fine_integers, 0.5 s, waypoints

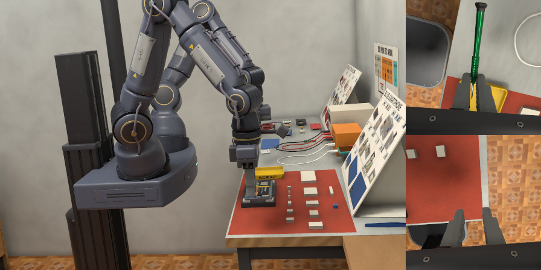R 389 -334 891, 0 0 -100, 0 -100 0, 24. L 372 194 887, -1 7 -100, 99 17 0, 7. Base. Camera 486 -1441 1286, -18 96 -22, 98 16 -10
38864,-33410,89107,-31374,-21,-21,2441,37232,19422,88707,-19951,-23583,-675,748,0,0,0

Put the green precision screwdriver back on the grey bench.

38866,-33407,89139,-31375,-20,-27,2441,36257,22090,80513,-22367,-22054,-108,602,3,7,-3
